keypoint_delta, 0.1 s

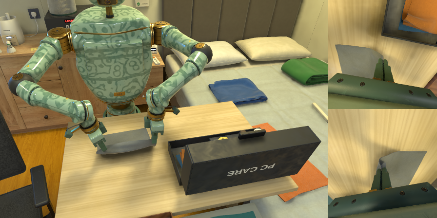R -247 736 733, 21 97 12, -50 1 86, 2. L -40 721 762, -9 100 -2, 18 0 -98, 2. Base. Camera 811, 0 59 81, 100 0 0

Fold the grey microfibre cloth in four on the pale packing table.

R501502498502499495497499503 L501502498499499504500499495 B500500500
